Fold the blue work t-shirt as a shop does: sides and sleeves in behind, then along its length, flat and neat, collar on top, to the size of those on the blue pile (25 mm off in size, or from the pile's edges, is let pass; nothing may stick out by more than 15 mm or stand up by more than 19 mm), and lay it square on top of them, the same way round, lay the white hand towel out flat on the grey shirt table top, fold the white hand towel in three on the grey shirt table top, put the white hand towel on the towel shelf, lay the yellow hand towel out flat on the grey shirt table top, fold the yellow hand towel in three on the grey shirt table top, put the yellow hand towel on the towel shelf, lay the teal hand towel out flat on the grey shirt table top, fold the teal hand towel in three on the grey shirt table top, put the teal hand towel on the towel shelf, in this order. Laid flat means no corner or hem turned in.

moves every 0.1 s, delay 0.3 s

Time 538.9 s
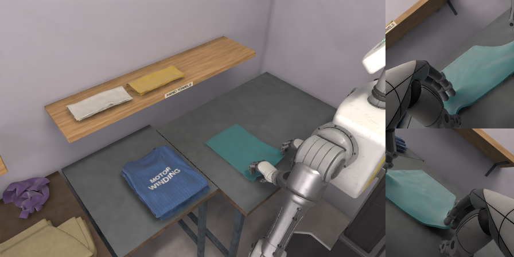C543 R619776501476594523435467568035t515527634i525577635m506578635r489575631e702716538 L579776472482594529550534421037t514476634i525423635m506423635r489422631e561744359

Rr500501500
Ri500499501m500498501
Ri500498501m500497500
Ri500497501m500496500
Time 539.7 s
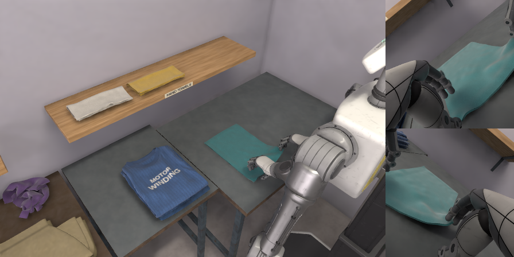C543 R618772501481597517433475570048t514520634i525584636m507585635r489582631e702714540 L578773473486597522552526418046t514480634i525418635m506418635r489417631e561744362

Rm500498500
hold
Rt500498500i500501500m500501500r500502500
R501501498499500499500t500497500i500503500m500503500r500503500
R503502497498500498500t500499500i500502500m500502500r500501500
R506505496497501496500t499497500i499505500m500504500r500503500
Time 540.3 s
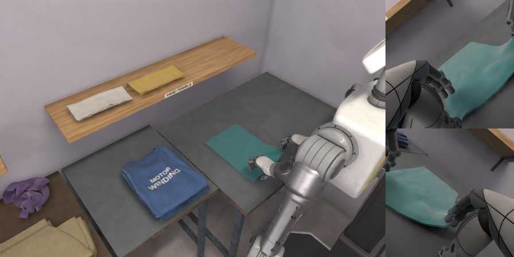C543 R618772501481597517433474570045t514520634i525581635m506581635r489582631e702714540 L578773473486597522552526418046t514480634i525418635m506418635r489417631e561744362

R508508495496501496500t500499500i499503500m500501500r500501500
R508509495495501495500t499496500i499506500m500504500r500504500
R509508495495501495500t500498500i500503500m500502500r500501500
R509507495495501495500t499496500i500506500m500505500r500504500
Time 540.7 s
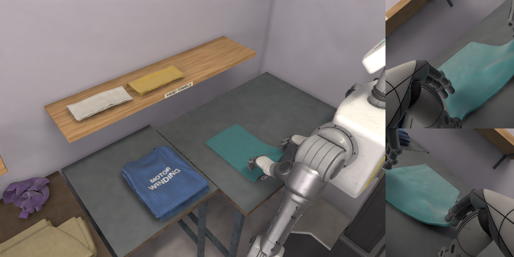C543 R620774500485598514433479571052t513517634i525586635m506585635r489586631e703714539 L578773473486597522552526418046t514480634i525418635m506418635r489417631e561744362

R509506494495500495500t500498500i500503500m500503500r500501500e501497503
R508505494495500495500t499495500i500505500m500506500r500504500e500496503
R508504493495500495500t500497500i500502500m501503500e501497502
R507503494496500496500t499495500i500505500m501506500r500505500
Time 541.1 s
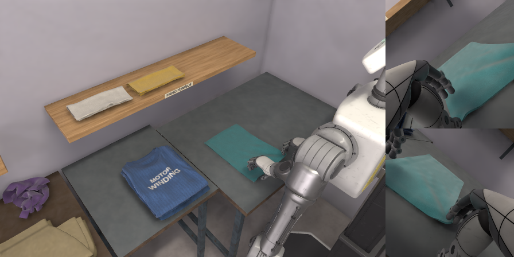C543 R624778498492599507433489573061t513514634i525591635m506590635r489589631e704714539 L578773473486597522552526418046t514480634i525418635m506418635r489417631e561745362

R505503495t499493499i500507499m501508499r500507500
R503501497499500499500t499491499i500511499m500512499r500510500
Rt498490500i499512499m500514499r500511500
Rt498489500i499513499m500514499r500510500
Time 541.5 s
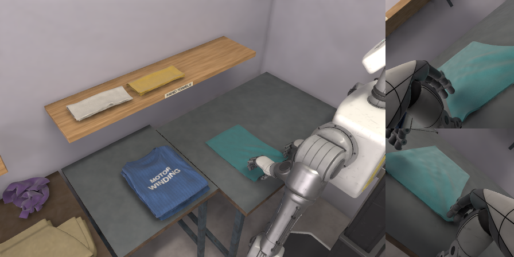C543 R627780496498600501432498573072t512509634i525597635m507596635r489593631e705713539 L578773473486597522552526418046t514480634i525418635m506418635r489417631e561744362

Rt498490500i499509499m500514499r500510500
Rt499493499i499508497m500511499r500507500
Ri499504498r500504500
Ri500501499m500501500
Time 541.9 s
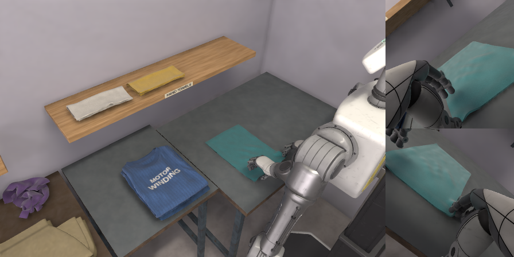C543 R628780495498600500432499573103t509495634i525614634m507614634r488607631e705713539 L578773473486597522552526418046t514480634i525418635m506418635r489417631e561744362

Ri500501499m500498501
Ri501502499m500495501
Ri501500500m500493501
Ri501499500m500494501
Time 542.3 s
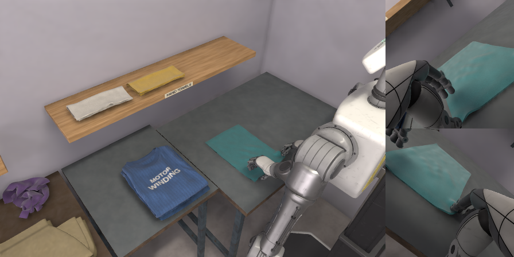C543 R628780495498600500432499573104t509490633i524615634m506621634r488613631e705713539 L578773473486597522552526418046t514480634i525418635m506418635r489417631e561744362

Ri499500500m500492501
Ri497502499m499471497r499483501
Ri494503499m499444475r499454491
Ri493503498m500445458r500435459
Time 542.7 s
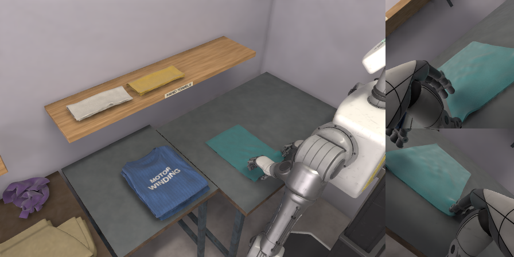C543 R628780495498600500432499573104t509490633i525609636m506614635r488613631e705713539 L578773473486597522552526418046t514480634i525418635m506418635r489417631e561744362

Rm501470456r501454444
Rm501490475r502483456
hold
Rm501499494r501500494
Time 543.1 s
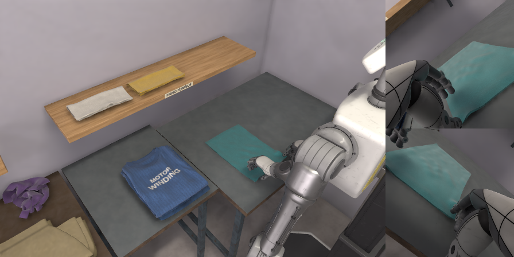C543 R628780495498600500432499573076t509490633i518611634m506552601r488549603e705713539 L578773473486597522552526418046t514480634i525418635m506418635r489417631e561744362

Rr500500498
Rm500500497
hold
hold
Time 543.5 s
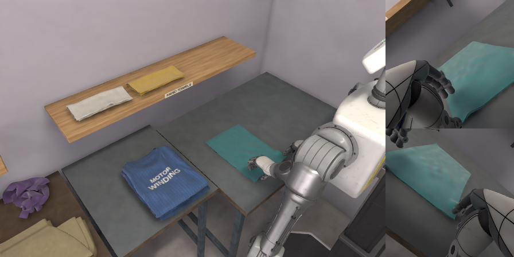C543 R628780495498600500432499573074t509490633i517612634m507547582r490543572e705713539 L578773473486597522552526418046t514480634i525418635m506418635r489417631e561744362

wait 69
R499503500
R497507500
R496509499
R497507498
R500505498
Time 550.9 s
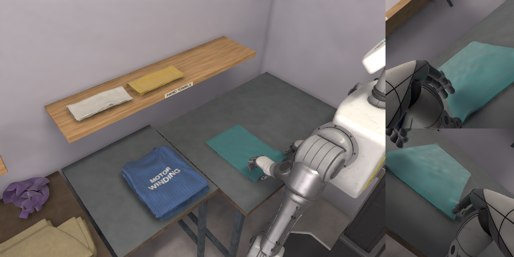C543 R627781496499600500432499573074t509490633i517612634m507547580r489543572e705713539 L578773473486597522552526418046t514480634i525418635m506418635r489417631e561744362

R502502497
R502502496
R502501496
R503501497i501497501
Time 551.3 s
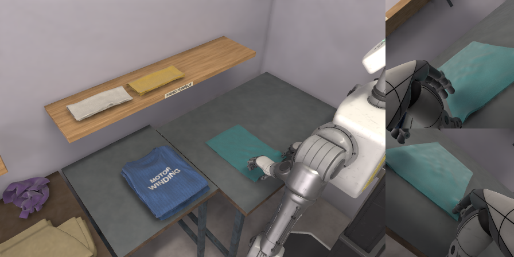C543 R626784495498600501432498573074t509490633i516613633m507547580r489543572e705715538 L578773473486597522552526418046t514480634i525418635m506418635r489417631e561744362

R503500497
R503496497i501495502e498497503
R501492498i501493502
R497485499i501492502
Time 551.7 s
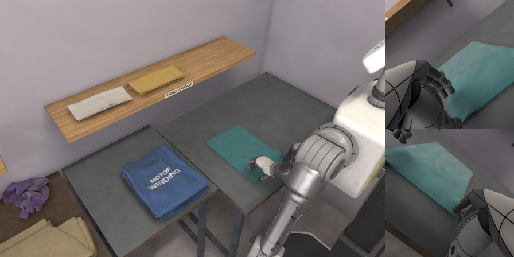C543 R627784494498600501432498573076t509490633i516616632m507547580r489543572e705715538 L578773473486597522552526418046t514480634i525418635m506418635r489417631e561744362

R493480499i500499501
R487475501i499503500
R482474502i499504499e482497508
R487482502
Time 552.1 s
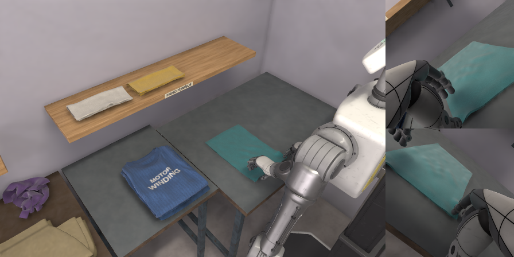C543 R627780494498600500432499573071t509490633i517608635m507547580r489543572e704714539 L578773473486597522552526418046t514480634i525418635m506418635r489417631e561744362

R495492500
hold
hold
R500500499
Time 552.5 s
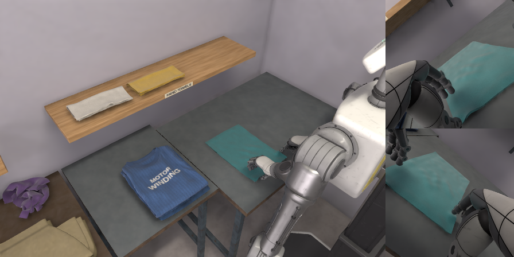C543 R621772495499600500432499573073t509490633i516611635m507547580r489543572e699713541 L578773473486597522552526418046t514480634i525418635m506418635r489417631e561744362

Ri501502500m500500504r500500501
Ri504502500m499501521r499498514
Ri507501500m499523544r498508539
Ri507500500m500558546r498548555
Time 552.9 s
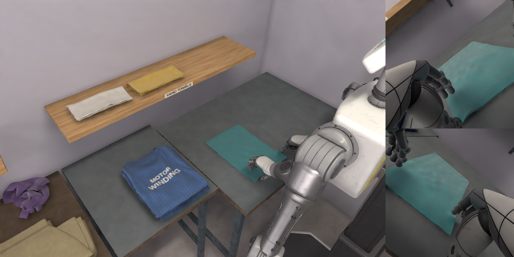C543 R621772495498600500432499573073t509490633i516611635m507547580r489543572e699714541 L578773473486597522552526418046t514480634i525418635m506418635r489417631e561744362

Rm501559528r498567541
Rr500555515
Rm500515500r502524500
Rm500505500r502509498
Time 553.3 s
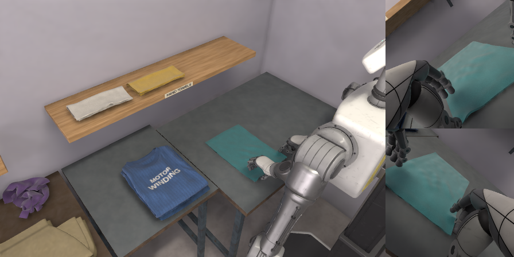C543 R621772495498600500432499573094t509490633i524612635m506588633r486572627e699714541 L578773473486597522552526418046t514480634i525418635m506418635r489417631e561744362

hold
hold
hold
hold
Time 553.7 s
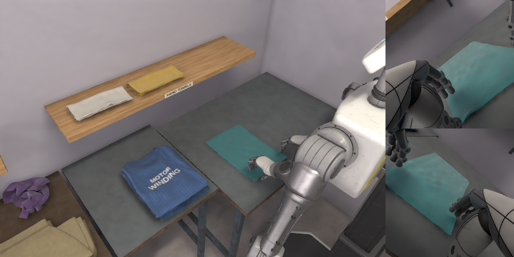C543 R621772495498600500432499573104t509490633i525612634m506612635r489612631e699714541 L578773473486597522552526418046t514480634i525418635m506418635r489417631e561744362

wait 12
R501501501t500503501i500498501m500498500r500497500 L500501500499500499500
R500504502t501504501i500495501 L499502500r500501500
R498507505501499501500t501507501i500492501m500495500r500495500 L499505501498500498500
R496509507t501506500i500493500m500494500r500493500 L499508501496499498500
R496511508502500501500t501507500i500493500m500491500r500491500 L499509502495499497500
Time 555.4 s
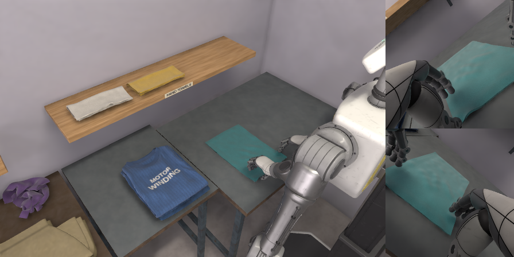C543 R621772495499600500432499573102t509492634i525610635m506611635r489611631e699713541 L578773473487597521552524418046t514480634i525418635m506418635r489418631e561744363

R495511508501500501500t501508500m500490500r500490500 L500509502495499497500t500499500
R493511509501499502500t502510500i500494500m500490500r500490500e496497503 L500510502496499497500i500501500m500501500
R491511510501499502500t502510500i500492500m500490500r500490500 L500510502496499497500
R490511509t502510500i500490500m500490500r500489500 L499511503496499497500
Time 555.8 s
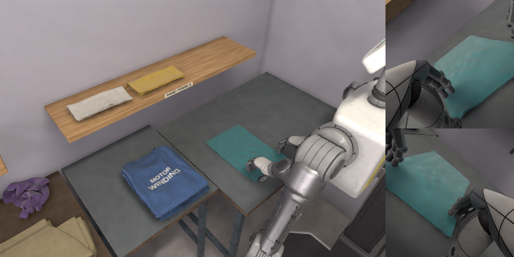C543 R619777499497600502432497573082t511502634i525600636m506601635r489600631e699713541 L578777474491598515554517417046t514480634i525418635m506418635r489418631e561745365

R490510509502500501500t502510500i500490500m500489500r500489500 L500511503496499497500
R492507506t502509500i500490500m500490500r500495500 L501508502497499498500
R495504503501500501500t500502500i500495500m500495500r500495500 L501504501498500499500
R497502501t500502500i500495500m500497500 L501504500499500499500
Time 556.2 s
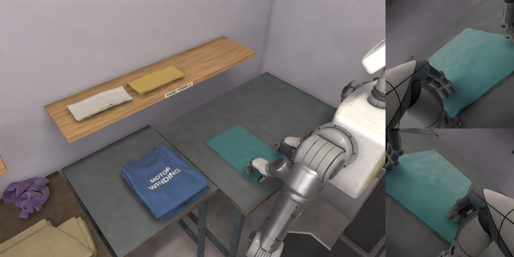C543 R615782503496600504431494572057t513515634i525588636m506587635r489586631e698712542 L578782475495599509555510417044t514479634i525419635m506419635r489418631e562746368

Ri500498500m500499500r500495500
R500501500t501510499i500494499m500497500r500495500
Rt501519497i499490498m500495499r500495500
Rt502520496i499490498m500494499r500496500
